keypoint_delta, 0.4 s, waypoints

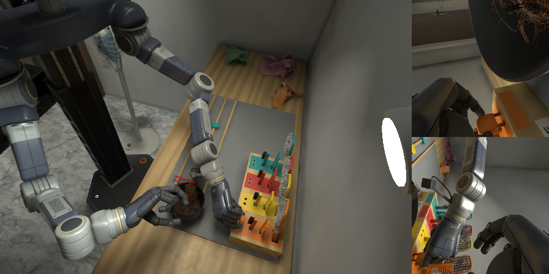R -45 598 235, 88 47 -10, 29 -35 89, 34, tips 15 22 124, 23 71 125, 6 71 125, -10 41 66, -21 39 60. L 135 737 266, 77 57 -28, 33 3 95, 13, tips 15 -28 124, 15 -66 125, 6 -45 63, -10 -42 56, -22 -41 51. Base. Camera 850, 3 78 63, 100 -4 0

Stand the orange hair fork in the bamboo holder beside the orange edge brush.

R500500500500501497502498505t500500500m500501500r500500499l500500500 L496498503501501501497500493t500501500i500498500m500500501r500501500l500500500 B500500500
